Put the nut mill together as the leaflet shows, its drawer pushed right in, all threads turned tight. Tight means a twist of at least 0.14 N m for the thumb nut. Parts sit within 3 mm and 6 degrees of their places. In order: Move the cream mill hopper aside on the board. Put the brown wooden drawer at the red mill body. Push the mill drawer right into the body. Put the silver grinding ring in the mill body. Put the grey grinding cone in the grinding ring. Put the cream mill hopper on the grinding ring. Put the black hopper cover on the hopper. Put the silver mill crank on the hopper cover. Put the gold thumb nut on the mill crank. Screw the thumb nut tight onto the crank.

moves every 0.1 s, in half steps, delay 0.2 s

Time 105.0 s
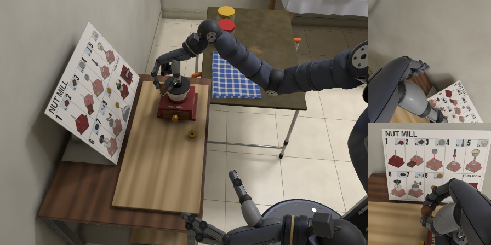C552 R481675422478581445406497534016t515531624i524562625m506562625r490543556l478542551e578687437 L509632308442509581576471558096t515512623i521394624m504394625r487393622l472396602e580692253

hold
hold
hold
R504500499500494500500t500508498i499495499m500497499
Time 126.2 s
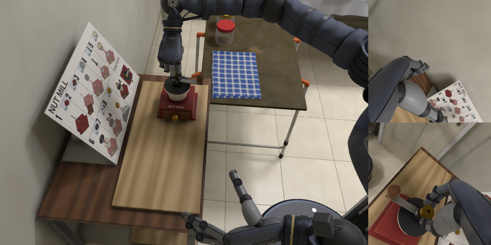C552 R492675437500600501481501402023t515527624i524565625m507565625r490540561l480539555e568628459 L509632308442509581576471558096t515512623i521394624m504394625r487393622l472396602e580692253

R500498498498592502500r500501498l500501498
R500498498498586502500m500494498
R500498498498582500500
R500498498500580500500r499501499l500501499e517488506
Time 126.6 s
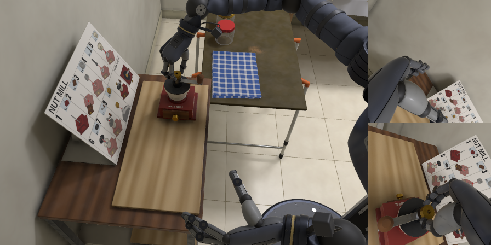C552 R492675437500600501420500440023t515527624i523564625m506565625r491540558l479540552e585627470 L509632308442509581576471558096t515512623i521394624m504394625r487393622l472396602e581691253

R500498498500580500500
R500498498500582500500
R498498498500586500500t503512497m499493498r500501499l500501499
R498498498500594500500
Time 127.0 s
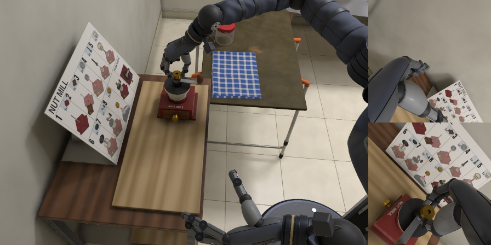C552 R492675437500600500400500496023t514527624i523564625m506566625r490541557l478541551e590626472 L509632308442509581576471558096t515512623i521394624m504394625r487393622l472396602e580692253

R498500500502602498500
R498500500502606498500
R500500498502606498500
R500500498502608498500e419484438
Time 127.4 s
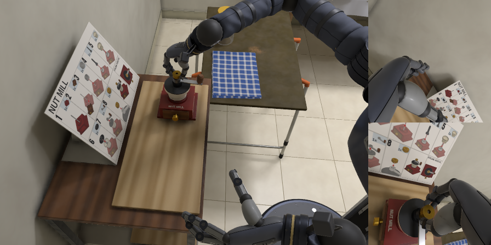C552 R492675437500600499422500563023t514527624i523564625m506565625r490542556l478542551e581624468 L509632308442509581576471558096t515512623i521394624m504394625r487393622l472396602e580692253

R500498498502608498500
R500498498502608498500e428494431
R500500498499606496500e434480426
R502500498499592496500e447468430
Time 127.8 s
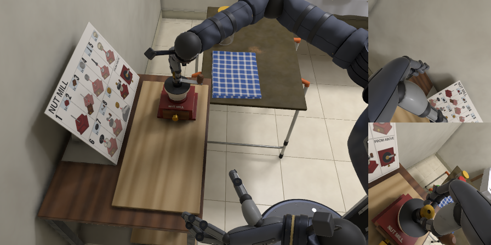C552 R491675437499600500492500600023t514528624i523564625m506566625r490542556l478542551e565622456 L509632308441509581576471558096t515512623i521394624m504394625r487393622l472396602e580692253

R502498498500574498500e462468442
R500498498500546498500
hold
Rm500492497r500501500
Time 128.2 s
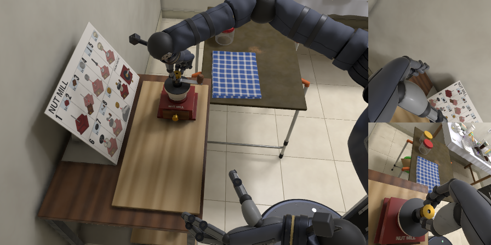C552 R491675437499600500552500586022t515528624i523565625m506566625r490542556l478542551e554617442 L509632308441509581576471558096t515512623i521394624m504394625r487393622l472396602e580692253

hold
Rt502508498i500497499m500494497
Rt501503499i500499499m500497499e499492496
Rt500499500i500501500m500501500r500499500
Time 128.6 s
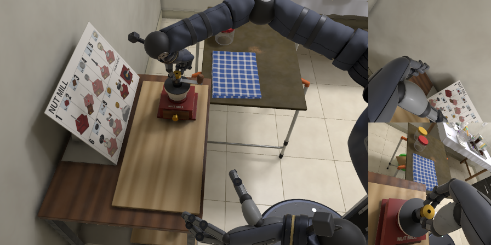C552 R491675437500600500554500584022t515528624i523565625m506566625r490543556l478542551e552617440 L509632308442509581576471558096t515512623i521394624m504394625r487393622l472396602e580692253

Rt500498500i500502500m500502500e499490496
Rt500497500i500503500m500503500
R502498498500480500500t500496500i500503500m500503500e509486509
R502500500500452500500t500496500i500504500m500504500r500500503l501498502
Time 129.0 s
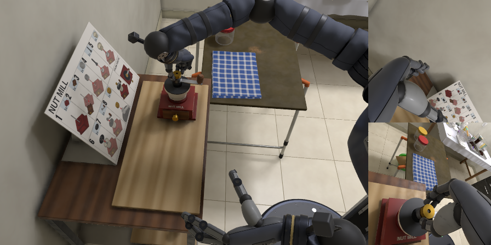C552 R491675437500600500554500584027t515526624i524567625m506569626r490542556l478542550e552615440 L509632308442509581576471558096t515512623i521394624m504394625r487393622l472396602e580691253

R502498502500426500500t500497500r500499503l501498505
R502500502500406500500r500499507l500499504
R502500500500396500500l500499502
R500500500500396500500l500499504
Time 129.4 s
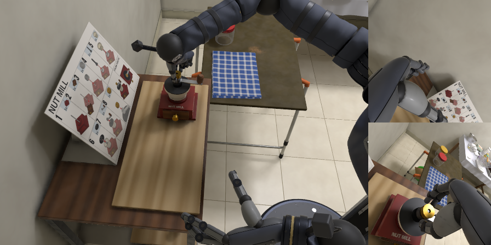C552 R491675437500600500514500599035t515522624i524571625m506573626r490541559l479540554e557612445 L509632308442509581576471558096t515512623i521394624m504394625r487393622l472396602e580692253

R500498500500396500500r500500502e573506565
R502500500498394500500r500500502l500500504
R502500500498394500500r500500502
R502500502498396502500e573526547
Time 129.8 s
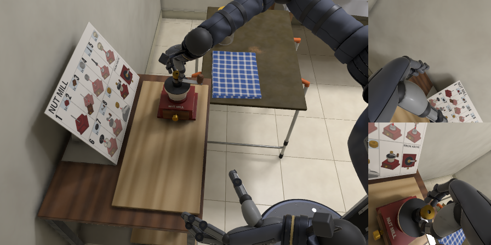C552 R491675437501600500439500579036t515522624i524572625m506573626r490540564l478539558e571612459 L509632308442509581576471558096t515512623i521394624m504394625r487393622l472396602e580692253

R500498502498404502500
R500498500498414500500
R498500502498420500500
R498500502498422500500
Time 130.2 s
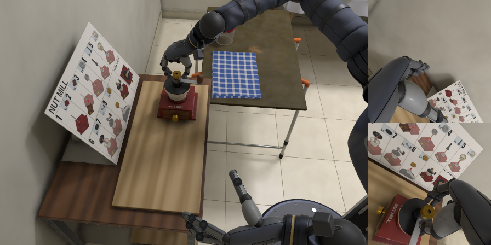C552 R492675436500600501401500515036t515522624i524572625m506573626r490541566l478539560e586618470 L509632308442509581576471558096t515512623i521394624m504394625r487393622l472396602e580692253

R498500502498424500500
R498498502498424500500
R500498502500422500500e475524491
R500500500500420500500e458532483
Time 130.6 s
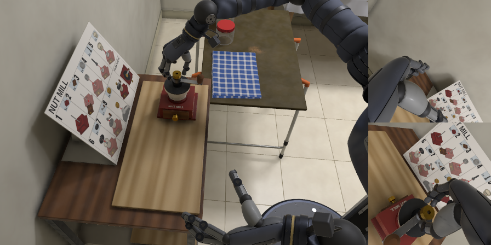C552 R492675437500600500410500457036t515522624i524572625m506573626r490541566l478539560e589621471 L509632308442509581576471558096t515512623i521394624m504394625r487393622l472396602e580692253

R500502502500410500500
R498500502500400500500
R498500500500396500500
R500500498500394500500t500502500i500499500m501497499
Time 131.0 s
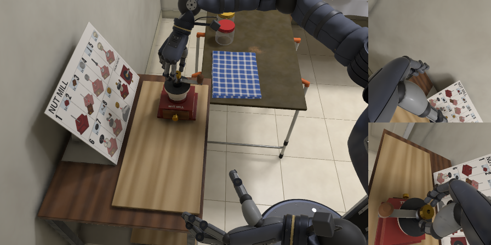C552 R492675437500600500454500411036t515522624i524572625m506573626r490541566l478539560e580626467 L509632308441509581576471558096t515512623i521394624m504394625r487393622l472396602e580692253

R500498498500408500500t500510500i500490500m501489499
R500498498502428498500t500503500i500499500m500498499
R502500500504456498500t501507498i499498499m500498499r500500498l501500498
R502500500504482499500t501510497i499498499m500498499r500500497
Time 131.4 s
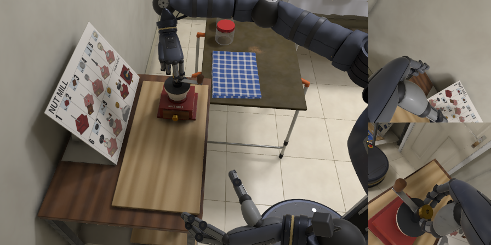C552 R491675437499600499524499403026t515526624i524567625m507566625r490541566l478539560e561628452 L509632308441509581576471558096t515512623i521394624m504394625r487393622l472396602e580692253

R502498502502496500500t501511497l501500497
R502498500502502498500t501511498i500496500r500500497
R502498498502522498500t501511498i500496499m500497499r500500497l501500497
R502498498502548500500i500495499m500496499e545496555
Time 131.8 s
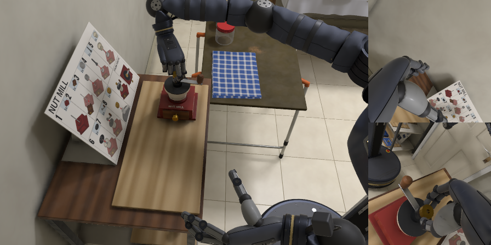C552 R492675437500600499537499407024t515527623i523567625m507566624r490540563l479539557e555628446 L509632308442509581576471558096t515512623i521394624m504394625r487393622l472396602e580692253

R502498500502576500500t502512497r500500497l500500498
R502498500502596500500i499497499l500500498
R502498500500606502500r500501497l500500498e599492578
R502498498500608502500t504511497i499496499l500501498
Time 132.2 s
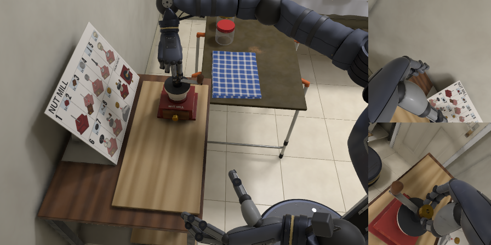C552 R492675437500600500496500400023t514528624i524566625m507565624r491540560l479539554e564628455 L509632308442509581576471558096t515512623i521394624m504394625r487393622l472396602e580691253

R502498498500600502500r499501498
R501498496498590502500
R501498496498584502500
R501498496500580502500r500501499l500501499
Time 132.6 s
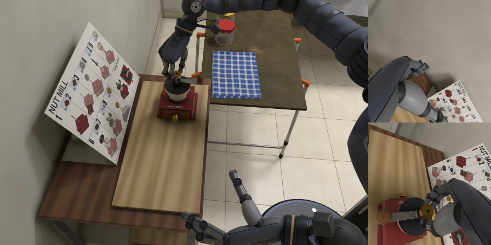C552 R492675437501600501428501430023t514528624i523566625m507565624r490541557l479540552e583627469 L509632308442509581576471558096t515512623i521394624m504394625r487393622l472396602e580692253

R499498496500580502500
R499498494500582502500e498488498
R499498494500584500500
R499498494500586500500
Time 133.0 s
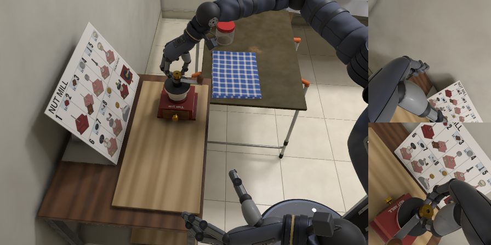C552 R492675437501600500401501484023t514528624i523566625m507565624r490542556l478541551e590626472 L509632308442509581576471558096t515512623i521394624m504394625r487393622l472396602e580692253

R497498494500594502500
R497498494502602502500
R497498494502606502500
R496500497502608502500
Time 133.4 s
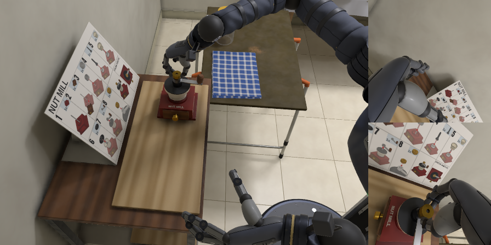C552 R492675437501600499413501550023t514528623i523566625m507565624r490542556l478541551e584624469 L509632308442509581576471558096t515512623i521394624m504394625r487393622l472396602e580692253

R496498497502608502500t504510498i499495499m499496499r500501500l500501500e419490438
R496498497502606500500
R496500499502606500500e430486428
R496500499502604500500e440468425
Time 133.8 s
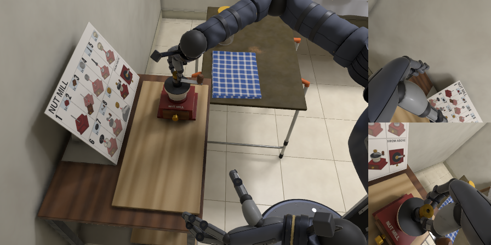C552 R492675437500600500476501597023t514528624i523567625m506565624r490543556l478542551e568622458 L509632308441509581576471558096t515512623i521394624m504394625r487393622l472396602e581691253

R496498499502590502500e453466433
R496498501502570502500e467472446
R498498502502540502500
hold
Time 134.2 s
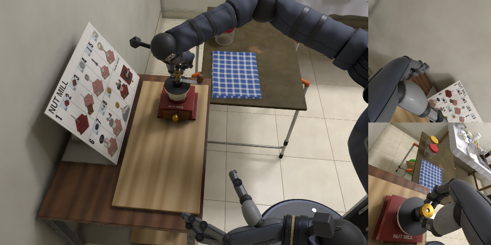C552 R492676437501600499545500589022t515529624i523567625m506566625r490543556l478542551e555617444 L509632308441509581576471558096t515512623i521394624m504394625r487393622l472396602e580691253

hold
Rt502507499i499495499m500497499
Rt501502500i500498500m500499500
Rt500499500i500501500m500501500
R498498500500496500500t500498500i500502500m500502500
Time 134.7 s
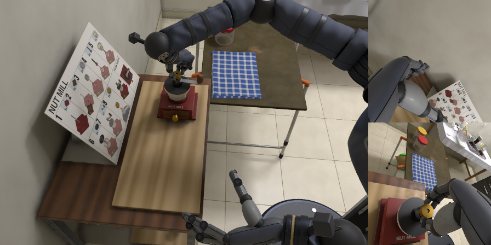C552 R492675437500600500554500584023t515528624i523567625m506566625r490543556l478542551e552616440 L509632308442509581576471558096t515512623i521394624m504394625r487393622l472396602e580692253

R498500500500474500500t500497500i500504500m500503500
R498500500500446500500t500497500i500504500m500504500
R500498500500420500500i500502500e542476547
R502498500500404500500
R502500500500398500500t500498500m500501500r500499502l501498502
